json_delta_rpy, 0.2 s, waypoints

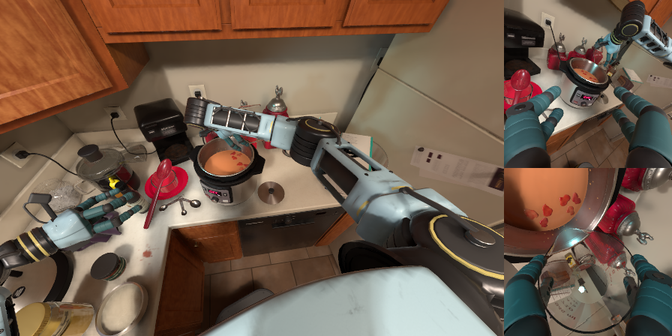R 633 -205 326, 36 -61 -70, 87 -6 50, 112, tips 19 -65 130, 19 67 130, -19 63 131, -19 -62 132. L 459 174 349, 50 -81 -30, -70 -58 41, 73, tips 19 43 131, 19 -45 131, -19 -45 131, -19 45 131. Base. Head -25 49. Camera 125 -31 730, 59 -27 -76, -42 -91 0

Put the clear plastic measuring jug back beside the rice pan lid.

{"right": {"position": {"x": -2.5, "y": -18.7, "z": 20.3}, "rotation": {"roll": 18.2, "pitch": 0.1, "yaw": -2.9}, "grip": 0.92, "thumb": {"thumb_x": -1.2, "thumb_y": 19.4, "thumb_z": 4.2}, "index": {"index_x": 1.0, "index_y": -31.7, "index_z": 5.9}, "middle": {"middle_x": 1.0, "middle_y": -34.7, "middle_z": 3.9}, "ring": {"ring_x": 1.0, "ring_y": 34.3, "ring_z": 2.9}}, "left": {"position": {"x": -0.3, "y": -0.3, "z": 0.0}, "rotation": {"roll": 0.1, "pitch": 0.0, "yaw": 0.1}, "grip": 0.46, "thumb": {"thumb_x": 0.0, "thumb_y": -12.2, "thumb_z": 0.0}, "index": {"index_x": 0.0, "index_y": 11.6, "index_z": 0.0}, "middle": {"middle_x": 0.0, "middle_y": 11.5, "middle_z": 0.0}, "ring": {"ring_x": 0.0, "ring_y": -11.5, "ring_z": 0.0}}, "base": {"forward": 0.2, "left": 0.0, "turn_left": 0.0}}
